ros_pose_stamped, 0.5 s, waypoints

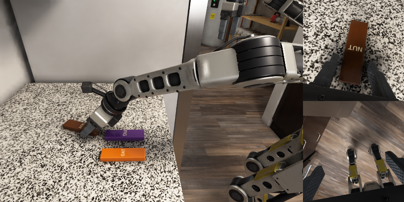R 402 37 241, 0 0 -100, 0 -100 0, 110. L 534 640 20, 58 27 -77, 41 -91 -1, 52. Camera 78 877 416, 56 -64 -52, -74 -67 3
right_pose: {position: {x: 0.4016, y: 0.0368, z: 0.2408}, orientation: {x: -1.000, y: 0.000, z: 0.000, w: 0.001}}
right_gripper: {position: 0.1100}
left_pose: {position: {x: 0.5337, y: 0.6395, z: 0.0199}, orientation: {x: -0.919, y: -0.198, z: -0.334, w: 0.075}}
left_gripper: {position: 0.0519}

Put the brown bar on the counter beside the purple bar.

right_pose: {position: {x: 0.4016, y: 0.0369, z: 0.2408}, orientation: {x: -1.000, y: 0.000, z: 0.000, w: 0.001}}
left_pose: {position: {x: 0.5336, y: 0.6394, z: 0.0336}, orientation: {x: -0.919, y: -0.198, z: -0.333, w: 0.075}}
left_gripper: {position: 0.0000}
